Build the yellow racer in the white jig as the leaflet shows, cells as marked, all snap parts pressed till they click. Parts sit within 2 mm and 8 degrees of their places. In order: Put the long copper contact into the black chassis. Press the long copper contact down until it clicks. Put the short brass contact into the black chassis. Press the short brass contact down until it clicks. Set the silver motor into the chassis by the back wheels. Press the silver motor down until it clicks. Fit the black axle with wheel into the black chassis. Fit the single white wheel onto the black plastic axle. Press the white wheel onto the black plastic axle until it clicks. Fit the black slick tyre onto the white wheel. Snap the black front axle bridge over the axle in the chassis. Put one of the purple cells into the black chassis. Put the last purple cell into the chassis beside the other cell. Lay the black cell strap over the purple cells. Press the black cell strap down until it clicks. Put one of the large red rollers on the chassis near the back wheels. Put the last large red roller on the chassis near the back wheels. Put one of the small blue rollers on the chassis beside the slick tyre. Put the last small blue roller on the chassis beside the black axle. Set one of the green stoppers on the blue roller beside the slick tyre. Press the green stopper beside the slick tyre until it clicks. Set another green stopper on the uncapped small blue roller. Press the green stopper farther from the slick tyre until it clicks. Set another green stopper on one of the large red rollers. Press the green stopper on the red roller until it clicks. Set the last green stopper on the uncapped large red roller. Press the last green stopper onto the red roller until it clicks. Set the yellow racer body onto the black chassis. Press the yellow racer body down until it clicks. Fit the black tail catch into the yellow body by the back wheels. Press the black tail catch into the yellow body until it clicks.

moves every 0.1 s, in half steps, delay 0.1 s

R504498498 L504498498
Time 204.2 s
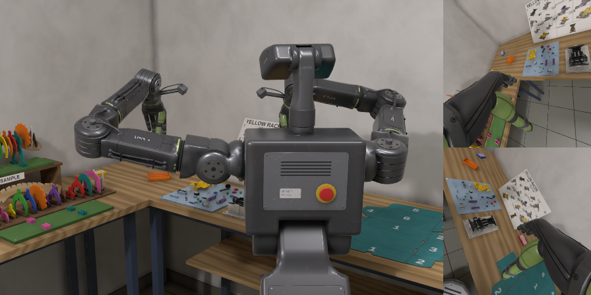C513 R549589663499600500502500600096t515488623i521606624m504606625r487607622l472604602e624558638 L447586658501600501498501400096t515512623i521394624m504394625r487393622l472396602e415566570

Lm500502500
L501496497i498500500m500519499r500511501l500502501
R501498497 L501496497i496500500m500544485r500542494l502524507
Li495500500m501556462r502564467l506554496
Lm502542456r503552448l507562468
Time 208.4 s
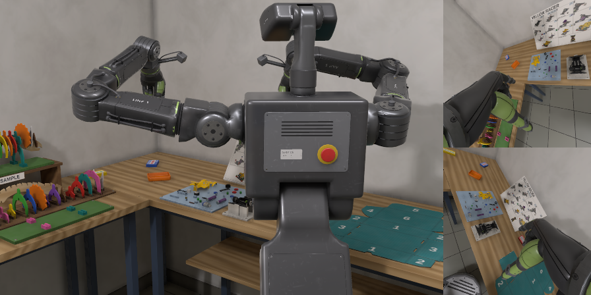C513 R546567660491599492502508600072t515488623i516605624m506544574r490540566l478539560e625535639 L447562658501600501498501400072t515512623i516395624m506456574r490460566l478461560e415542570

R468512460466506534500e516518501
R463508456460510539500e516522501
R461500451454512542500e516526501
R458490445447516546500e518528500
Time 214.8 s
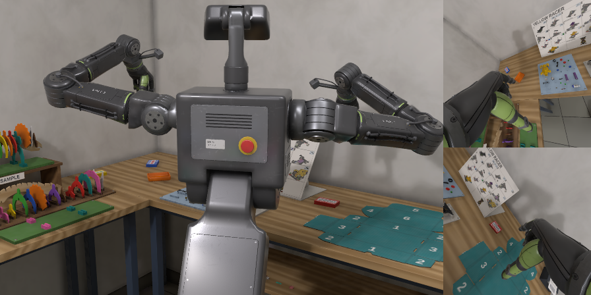C513 R594583669500600500525500597072t515488623i516605624m506544574r490540566l478539560e637571596 L429562706501600501475501403072t515512623i516395624m506456574r490460566l478461560e379542624

B530561457
B531562456
B531561457
B530559458
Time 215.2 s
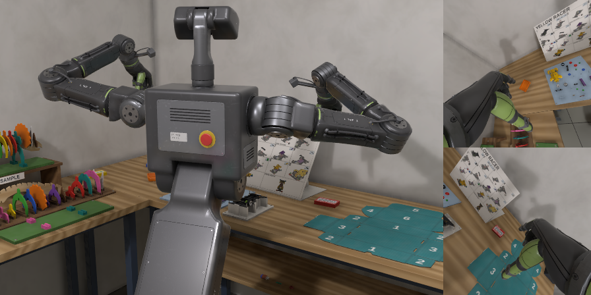C513 R582583677501600500537500593072t515488623i516605624m506544574r490540566l478539560e615571599 L423562736501600500462501407072t515512623i516395624m506456574r490460566l478461560e363542661

B528557459
B527556461
B526552463
B524548466
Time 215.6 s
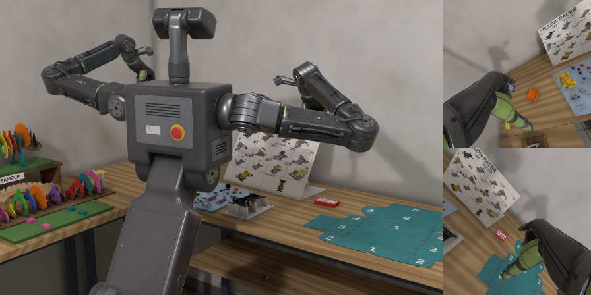C513 R571583685501600500549500587072t515488623i516605624m506544574r490540566l478539560e595571603 L421562764501600500451501413072t515512623i516395624m506456574r490460566l478461560e352542697

B521544469
B518539473
B516533476
B513527481
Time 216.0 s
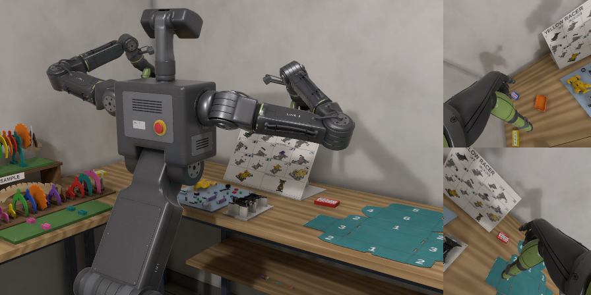C513 R565583692501600500556500583072t515488623i516605624m506544574r490540566l478539560e579571609 L422562784501600500443500418072t515512623i516395624m506456574r490460566l478461560e347542726

B510522485
B507515490
B504509494
hold
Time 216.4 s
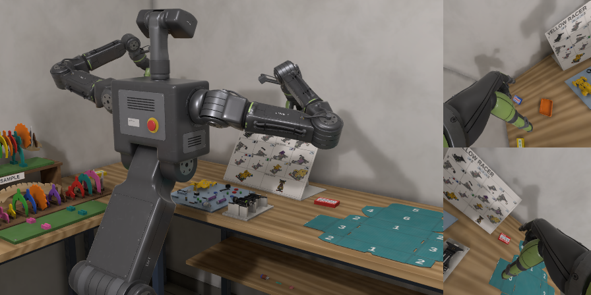C513 R562583696501600500560500580072t515488623i516605624m506544574r490540566l478539560e572571612 L423562793501600500440501420072t515512623i516395624m506456574r490460566l478461560e346542740

hold
hold
hold
hold
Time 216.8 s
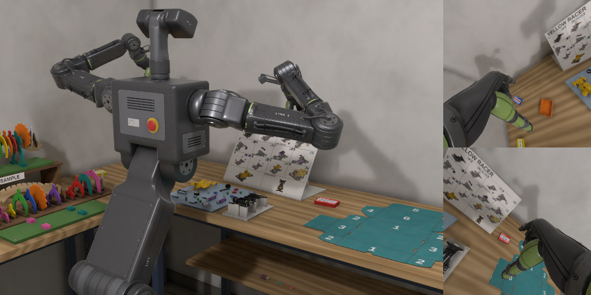C513 R562583695500600500560500580072t515488623i516605624m506544574r490540566l478539560e572571612 L424561793501600500440501420072t515512623i516395624m506456574r490460566l478461560e346542741

R495522494505500504500t500503501i500497501 L511518490498498501500t500497501i500503501
R493550486511502508500t500512501i499489501 L524538476497496504500t500488501i499511501
R493574474515504512500 L539556462495492507500
R491592471520502517500t500513500i500487500 L550570453493490508500t500488500i500513497
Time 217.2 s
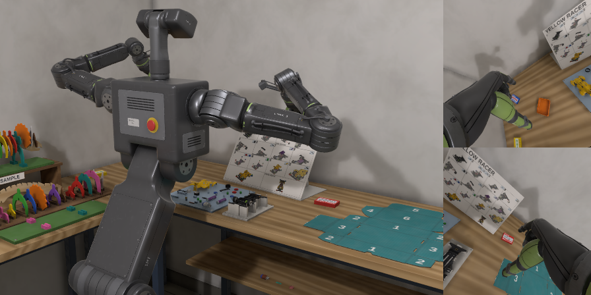C513 R561591694497600505561498579061t515495625i515598625m506544574r490540566l478539560e570572606 L427568790499600498442498419061t515505625i515402625m506456574r490460566l478461560e346541741

R490600469523502517500t500511500i500487500 L555580451493490508500t500491496i500513489
R489604470524504517500t500513500i500487500 L556584452493490508500t500489490i501515483
R488604473524504517500t500514500i500487500 L556586452490490507500t501488483i501511486
R487602475523502517500t500512500i500488500 L555584455492490506500t500491486i501510493
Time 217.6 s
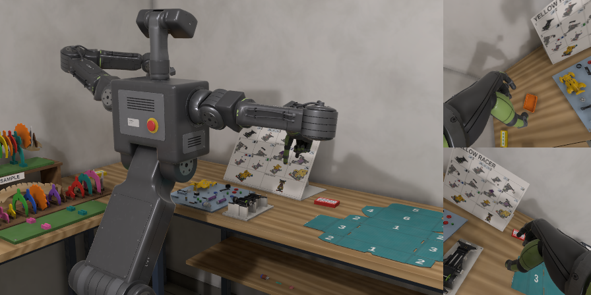C513 R558613688485596522563492577038t515510624i515582625m506544574r490540566l478539560e562560585 L439586779492599492449489415037t516491618i516421612m506456574r490460566l478461560e354528744

R487594475520502517500t500510500i500489500 L551576460492492506500t501489491i501508498
R490582476518502513500t500509500i500495500 L544566463494492505500t501490497e580476540
R490574481515502512500t500502500i500496500 L539560466496492505500t500496499i501505498m500500499l501500499
R489564483515502510500t500502500 L533552469495494503500t499502500i500501500m500501500l501500500
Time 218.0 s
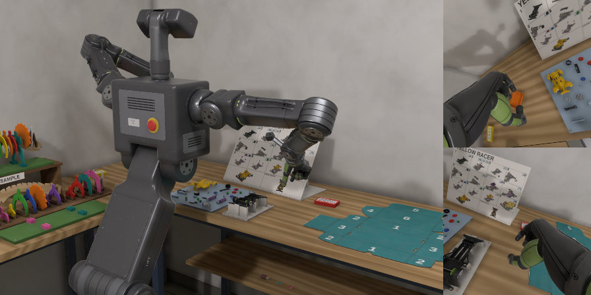C513 R556633684475590536565488575020t515522624i515572625m506544574r490540566l478539560e560556582 L449603770487598485455481413020t517478607i517430608m506456574r490460566l478461560e372517752

R492556484514502509500t501505499i501493499l501500499 L530546471495494503500t500499500m500500501
R492554484512502510500t500502500i500499500l501500500 L528546472495494503500m500500501e565512529
R493554486512502510500t501509498i501492498m500500499r500500499l500500499 L535558468494492505500t501496499e572534539
R491552487512502510500t499499500i499502500m501500500r500499500 L545572461492492506500t500493497i501508497m500500498r500499499l500500499e596542540
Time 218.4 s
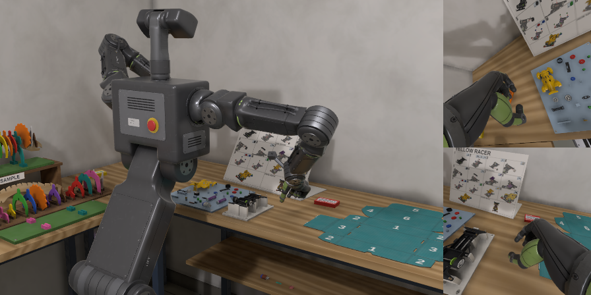C513 R554647681468584544567487573016t516525624i516568625m506544574r490541566l479539559e560562583 L456614763484597480460475412019t517477607i517430608m506457575r490460566l479461560e388517759

R493538490508500507500i499502501m500500501l500500501 L542570460494492505500t500499500i500501500m500500499r500499500l500500499e588548535
Rt499496501i499504501m500500501r500500501l500500501 L533552469496494505500i500499501l500501500e560550527
R497498499502500499500 L518530482496496502500m500500501r500500501l500500501
hold
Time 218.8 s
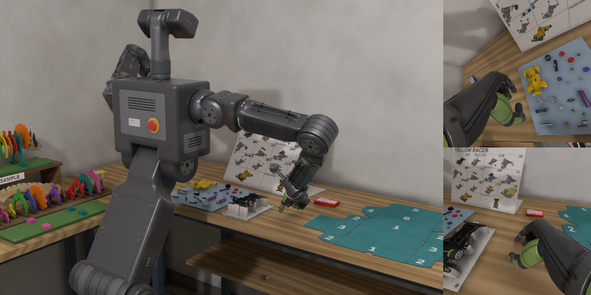C513 R553653680465580548568486572017t515525624i515569625m506543575r490540566l478539560e560568583 L465628755480595475466469411016t517475606i517432608m506457574r490459566l479461559e406528766

Li500499500
L496498500
hold
hold
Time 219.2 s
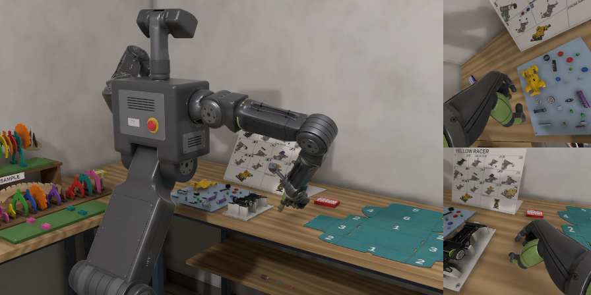C513 R552653679465580548568486572017t515524624i515569625m506543575r490540566l478539560e560568583 L465628755481595475466469411017t517476607i517431608m506457574r490460566l479461560e408529767

hold
hold
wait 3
L495496498
R496498502
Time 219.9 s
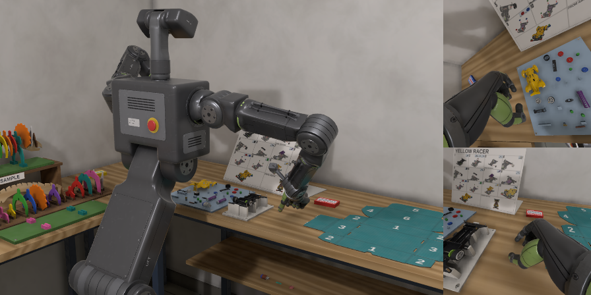C513 R553653680465580549568485572017t515524624i515569625m506544575r490540566l478539560e560568583 L465628755481595475466469411017t517476607i517430608m506457574r490460566l479461560e408529767

hold
hold
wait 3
L496498502
L490496507503498501500
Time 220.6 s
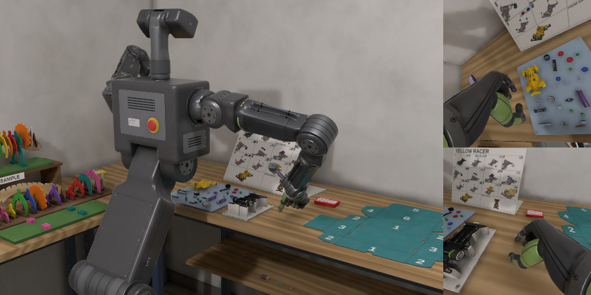C513 R552653680465580549568486572017t515524624i515569625m506544575r490540566l478539560e560568583 L464628755481595475466469411017t517476607i517430608m506457574r490460566l479461560e407529767

L479492520505496502500
L468488533508494503500
L453482543508494503500
L439478552511492503500
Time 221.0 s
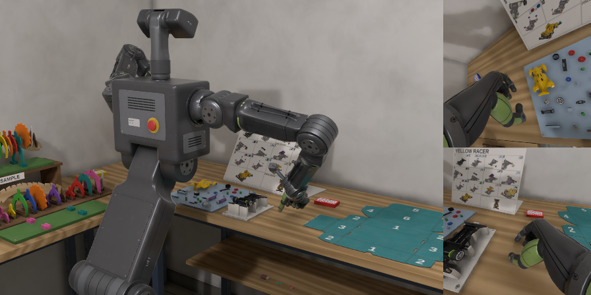C513 R553653680465580549568486572017t515524624i515569625m506544575r490540566l478539560e560568583 L459626761480596478470473409017t517476607i517430608m506457574r490460566l479461560e403528766

L426476557514488504500
L416476555513486507500
L407478551513484507500
R499498498 L402482542510484506500
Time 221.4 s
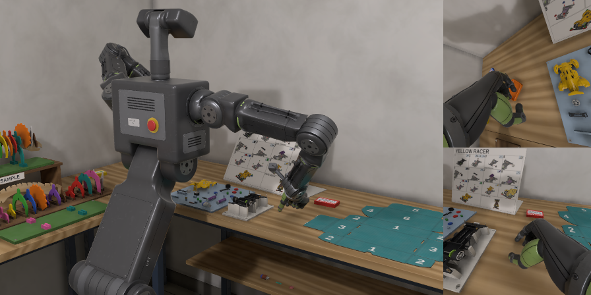C513 R552653680465580549568485572017t515524624i515569625m506544575r490540566l478539560e560568583 L443621773479597485479480404017t517476607i517430608m506457574r490460566l479461560e387526763

L400488530507484505500e407518465
L403498517504486503500e409528460
L412508501501488502500e411544459
L427520486498490501500e419560461
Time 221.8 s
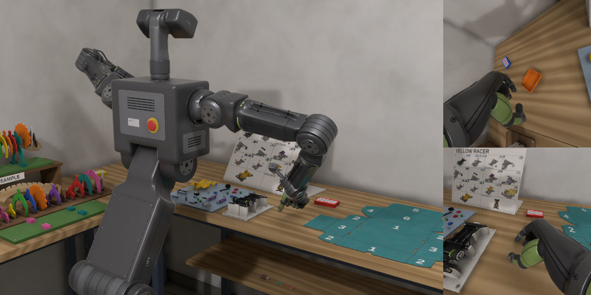C513 R552653680465580548567485572017t515524624i515569625m506544575r490540566l478539560e560568583 L422620779479597486491484402017t517476607i517430608m506457574r490460566l479461560e366530755

L444530475495492498500e429574463
L464538467491498496500e440590464
L488542459489504497500e456596471
L509542452488510495500e473604478
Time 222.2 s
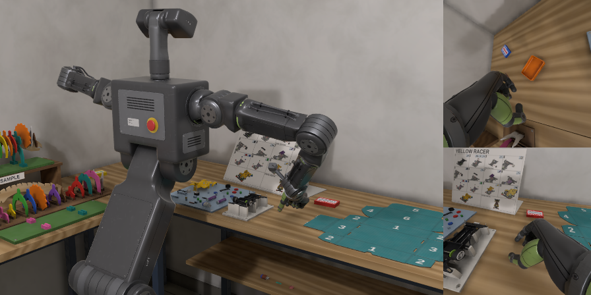C513 R552653680465580549568485572017t515524624i515569625m506544575r490540566l478539560e560568583 L413628773482596481493479402017t517476607i517430608m506457574r490460566l479461560e349547747

Re502500499 L530540450490514494500e488606481
L550536449491520491500e504606491
L570528448493526490500e520608499
L572520448495526491500e533598503
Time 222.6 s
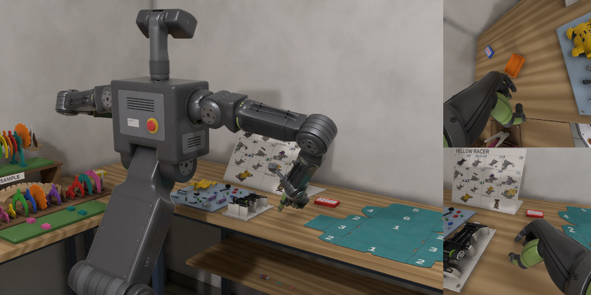C513 R552653680465580549568485572017t515524624i515569625m506543575r490540566l478539560e560568583 L421636762484596476479473406017t517476607i517430608m506457574r490460566l479461560e346570743

L575512454497528490500e540582508
L576504456497528490500e548568513
L569496459500526491500e550558514
L563492465503526492500e549548512
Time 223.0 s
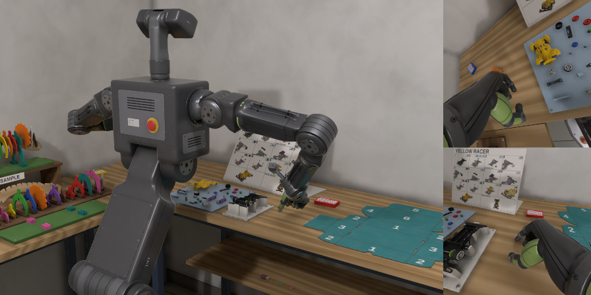C513 R552653680465580549568485572017t515524624i515569625m506544575r490540566l478539560e560568583 L438638752486596478458474413017t517476607i517430608m506457574r490460566l479461560e356589745

L556490468503524494500e546536514
L543490475502518495500e538526512
L531492481503514496500e530518509
L520494487503510496500
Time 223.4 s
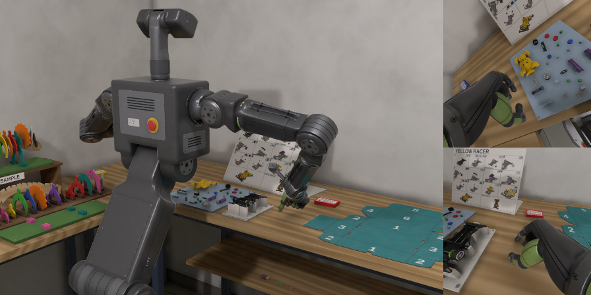C513 R553653680465580549568485572017t515524624i515569625m506544575r490540566l478539560e560568583 L449636746487598482444478420017t517476607i517430608m506457574r490460566l479461560e366597748

L510496493
hold
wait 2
L500498500
R501498497500502500500 L503498501 B499500502
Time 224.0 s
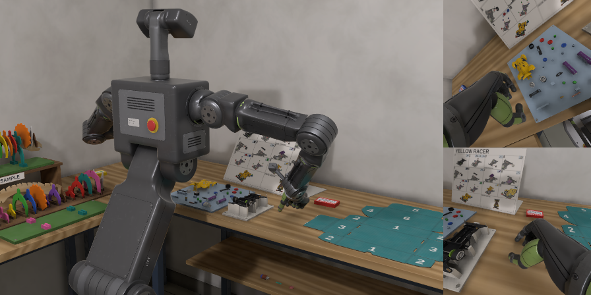C513 R552653680465580549568485572017t515524624i515569625m506543575r490540566l478539560e560568583 L451635744488598483441479422017t517476607i517430608m506457574r490460566l479461560e368599748

R504498495 L508498503500502500500 B498500504
R504498495500502500500 L510498502 B497501506
R506498495 L510500502500502500500 B496501507
R505498493500502500500 L511500503500504500500 B496501507
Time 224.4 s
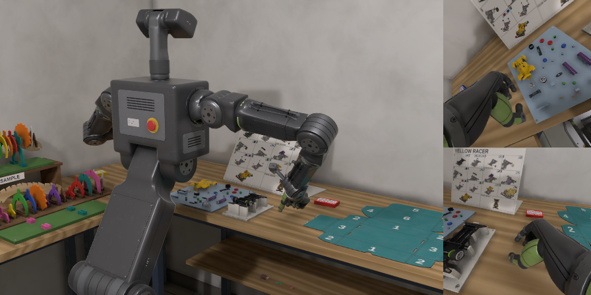C513 R553653680465580549568486572017t515524624i515569625m506543575r490540566l478539560e560567584 L451635744488598483441479422017t517476607i517430608m506457574r490460566l479461560e369600747

R505496493500504500500 L511498503 B497500506
R506498495 L511498503500502500500 B497500506
R505500497500502500500 L509500504 B498501505
L505500502 B499501503
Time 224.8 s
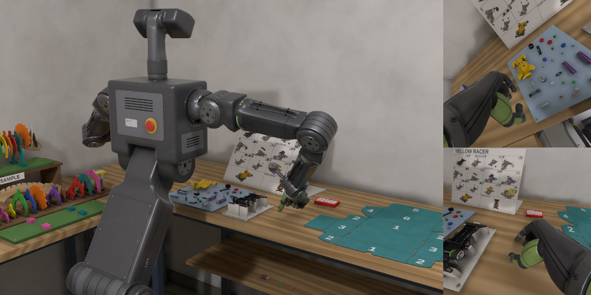C513 R552653679465580549568486572017t515524624i515569625m506544575r490540566l478539560e561566585 L451635744487598483441479422017t517476607i517430608m506457574r490460566l479461560e369602746

hold
hold
hold
L511498494501498497500t500496500i500504500
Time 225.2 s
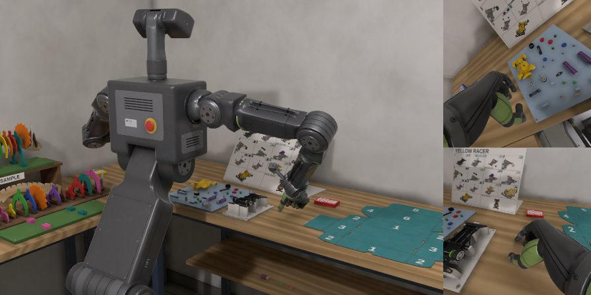C513 R552653680465580548568486572017t515524624i515569625m506544575r490540566l478539560e560566585 L451635745487598483441479422017t517476607i517430608m506457574r490460566l479461560e369602745

L522502486503498494500t501495500i501505500
L532526465505496488500i501505500
L536552445506494486500i501505500
L535564434507492483500i500504500
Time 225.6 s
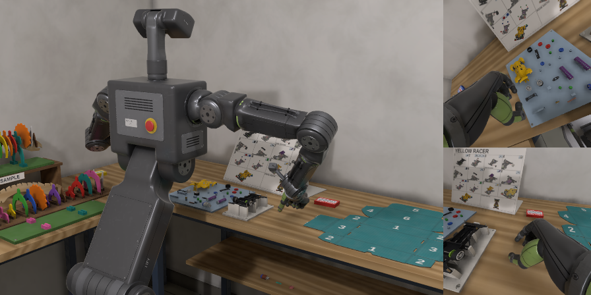C513 R552653680465580548568486572017t515524624i515569625m506544575r490540566l478539560e560566585 L456638741492599485442483420011t517471607i518435608m506457574r490460566l479461560e372607743

L533566430509492482500t500499500
L530564428509494482500t500498500
L525562431507494483500t500500499i500502499l500500499
L514552445504494486500t500495497i501506497m500500498r500500498l500500498
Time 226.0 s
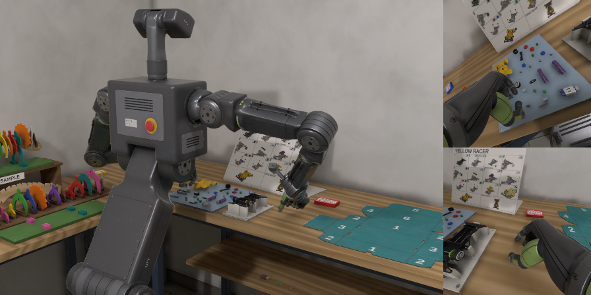C513 R552653680465580549568486572017t515524624i515569625m506544575r490540566l478539560e560566585 L464652726506599490445495417007t518470607i518438608m506457574r490460566l479461560e375619731

L506540463504496491500t500499499i500502499m500499500r500500499l500500499
L500522482t501495498i501504498m500500498r500500498l501500499
Lt500500502i500497502m500500501r500500501l501500501
Lm500500501
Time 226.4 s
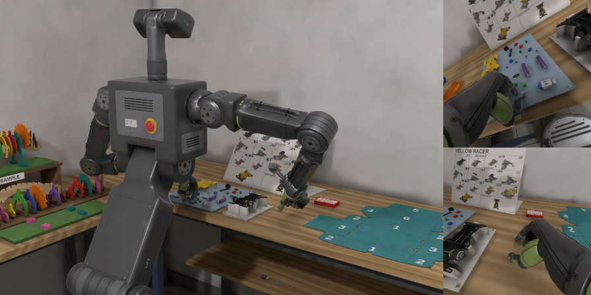C513 R552653680465580549568486572017t515524624i515569625m506544575r490540566l478539560e560566585 L467661717513599493447501415003t518467605i518442606m506456573r490460565l478461559e374624722

Ll500500501
Li499499500
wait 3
L499500503
hold
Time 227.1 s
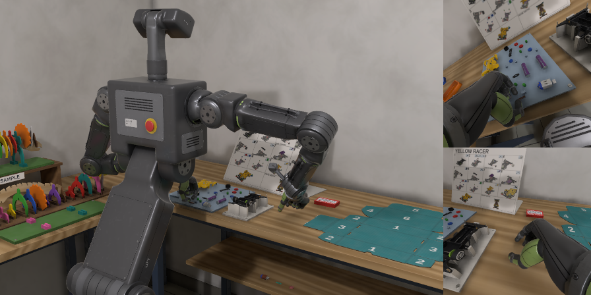C513 R552653680465580549568486572017t515524624i515569625m506544575r490540566l478539560e560566585 L467661717513599493447501415004t518467607i518439608m506456574r490460566l479461560e374624722

L499500503
hold
hold
hold
L496498502499500498500
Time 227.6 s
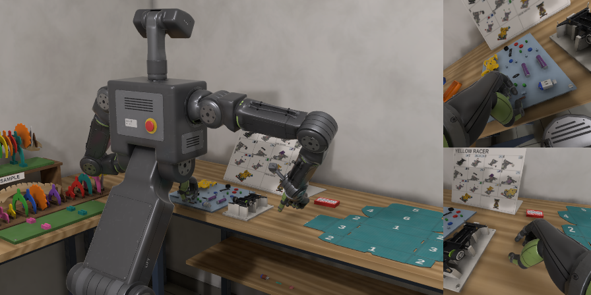C513 R552653680465580549568486572017t515524624i515569625m506543575r490540566l478539560e560566585 L467661717513599493447501415004t518467607i518439608m506456574r490460566l479461560e374624722

L494500505499502498500
L494504505
L495506503500502500500
L498508501
